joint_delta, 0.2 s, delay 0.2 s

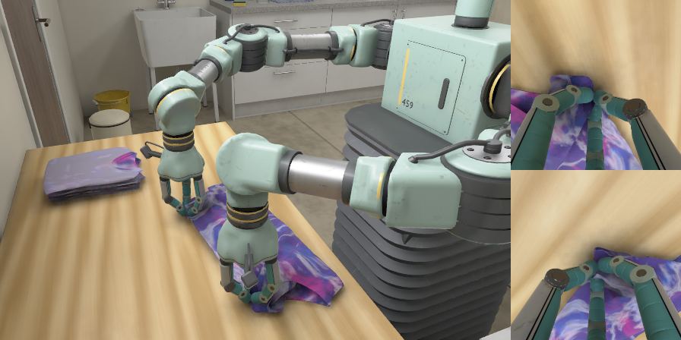R joints 94 12 -105 62 -109 95 8, 615 -83 21, 0 0 -100, -98 -19 0, 3, tips 0 -5 148, 11 5 147, -9 8 148. L joints 90 31 -95 82 -122 102 30, 572 188 18, 0 1 -100, 98 19 0, 3, tips 0 5 147, 11 -6 145, -9 -7 147. Torso joints 263. Base. Camera 731 632 509, -31 -82 -49, -93 36 0

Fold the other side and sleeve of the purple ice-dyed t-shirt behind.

R499500499494501499494511t500480498i510506498m490504497 L500503499497501499495512t500519498i510493499m489496497
